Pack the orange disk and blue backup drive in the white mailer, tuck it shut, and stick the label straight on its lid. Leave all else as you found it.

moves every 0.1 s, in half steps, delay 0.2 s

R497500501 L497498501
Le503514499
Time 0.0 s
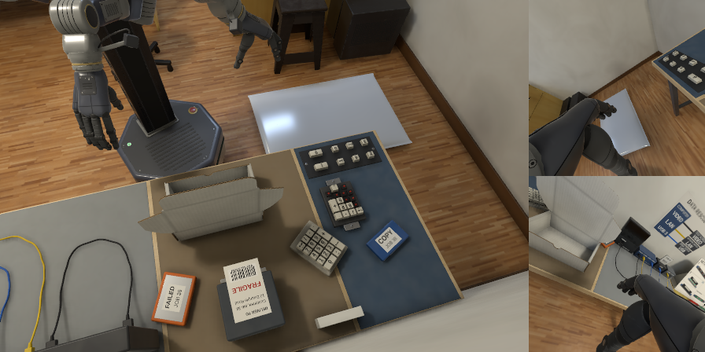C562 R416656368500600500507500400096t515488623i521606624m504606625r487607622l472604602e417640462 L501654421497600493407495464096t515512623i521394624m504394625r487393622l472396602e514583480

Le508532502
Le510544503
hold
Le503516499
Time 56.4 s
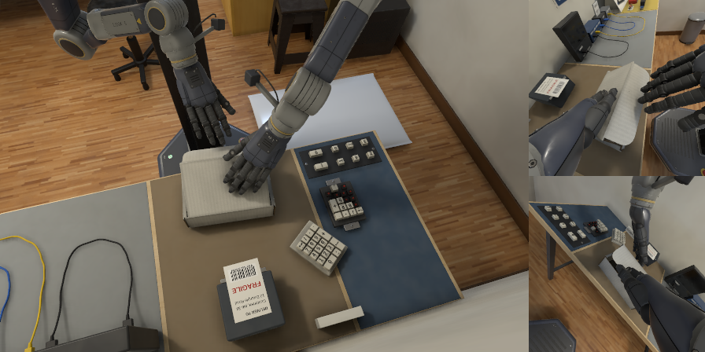C562 R469661382496600508549509413030t556604575i526644597m504653602r483645598l460623585e389637423 L500663353491591541559471575031t556396574i527355596m504345601r482355597l460377585e565574404

R497502501 Lm502503503
R499520506 L498504504
R501540507500502500500 L499508506501502498500i499500500
R503540495 L499508506i500501500
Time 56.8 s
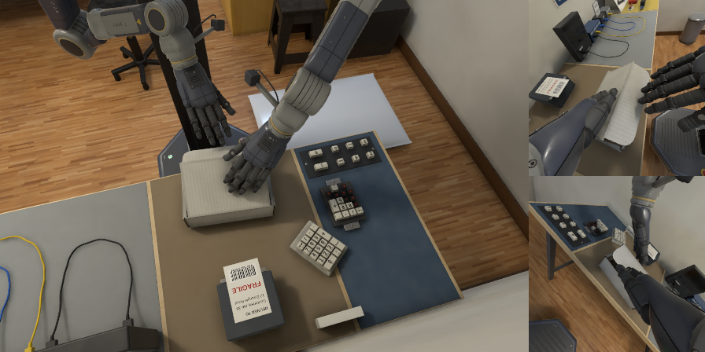C562 R469661382496600508549509413030t556604575i526644597m504653602r483645598l460623585e389636423 L500663353491591541559472575030t556396574i527356596m505346601r482355597l460377585e565574404

R504532479 L499506506503502499500m500504504
R503522468 L498504504i500501501m500504505
R504514466 L498504504
R501516480m499502498 L496508507i500499500
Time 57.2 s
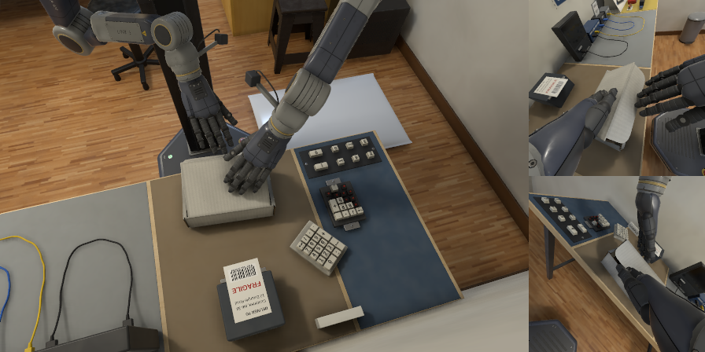C562 R470670379496600508548509413030t556604575i526644597m505652603r483645598l460623585e388636426 L500664353491591541560472575030t556396574i527357596m505345600r482355597l460377585e565575404

R498522499m499503497 L496514512i500501501m500505506
R495516515m499503497 L496520512i500501501
R491506527m499503496 L496524512m500506507
R484492532 L497524510m499506507
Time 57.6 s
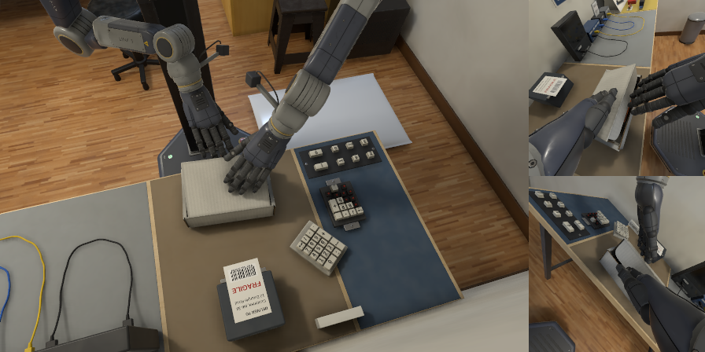C562 R471674376496600508548509413029t556604575i526644597m505652604r483645598l460623585e389636425 L500666354491591540560473576030t556396574i527357597m505345600r482355597l460377585e565576405

R479484534m500500499e488488543 L496522507i500499499m499506507
R476478530m500499501 L497520505r500500501
R476476526 L497520505m499505505
R477478520 L499520506m499504504e493502487
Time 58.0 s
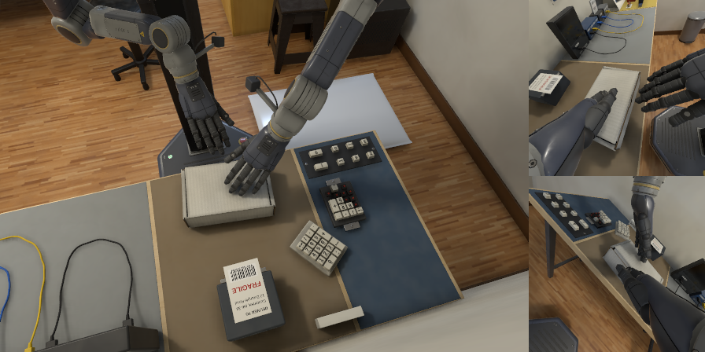C562 R467672383496600508548509413030t556604575i526644597m504654600r483645598l460623585e386634433 L499670355491591540560473575030t556396574i527357597m505347602r483355597l460377585e564579405

R481484511 L498518504r499500500e492500485
R488492505 Lm498505505e491506487
L498512504r498501501
Lm497506506r497501501
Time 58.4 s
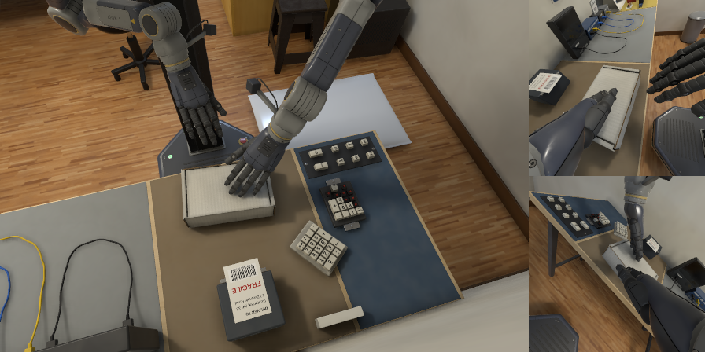C562 R463667387496600508548509413030t556604575i526644597m504654602r483645598l460623585e383631439 L499672355490592538560475576030t556396574i527356596m506346601r484353596l460377585e564580405

Lm496506506
hold
Lm496506507r497501501
Rt503498501i500498502m500499501 Lm496507507r497502501
Rt519481511i500490510m501493507r500492508l500499502 Lr497502501
Rt521453530i499479519m501479517r502454523l502481514 Lm496506506r497504503
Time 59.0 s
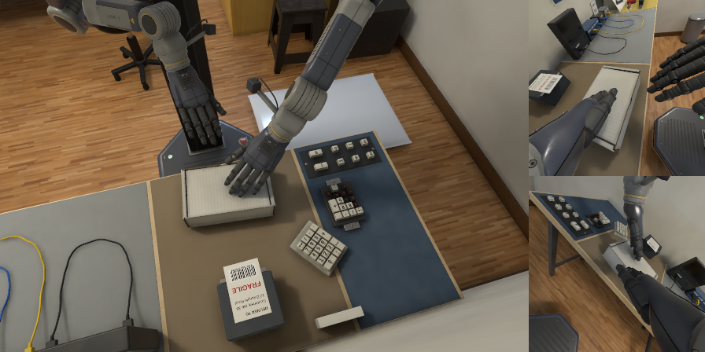C562 R463667387496600508548509413030t556604575i526644597m504654602r483645598l460623585e383631439 L499672355490592538560476576030t556396574i527356596m505347601r483353596l460377585e564581406

R498498499t501424544i498471522m502468520r505410506l511438514 Lm496506507
Rt457409540i498472517m502461516r507408467l517420486
Rt445426523i498481510r505441450l514439462 Lm496506507r497505505
Rt457456506m500485503l510474463 Lm496506506
